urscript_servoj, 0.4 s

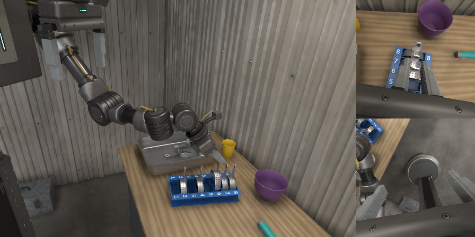R joints 130 -2 -105 94 -70 38 -172, 457 19 495, 0 0 -100, 0 -100 0, 110. L joints 35 1 -14 67 45 -64 -3, 720 320 155, 55 33 -77, 51 -86 0, 19. Torso joints 937. Camera 816 -342 616, -32 84 -44, 92 38 4
servoj([2.2625, -0.0435, -1.8303, 1.6324, -1.2288, 0.6719, -3.0105]) # right
rq_move(0) # right
servoj([0.6151, 0.0116, -0.2418, 1.1724, 0.7888, -1.1190, -0.0550]) # left
rq_move(211) # left
set_torso([0.937])

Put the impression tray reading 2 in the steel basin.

servoj([2.2635, -0.0455, -1.8289, 1.6326, -1.2293, 0.6721, -3.0082]) # right
servoj([0.6049, 0.1477, -0.4043, 1.3854, 0.9761, -1.3543, -0.2065]) # left
rq_move(255) # left
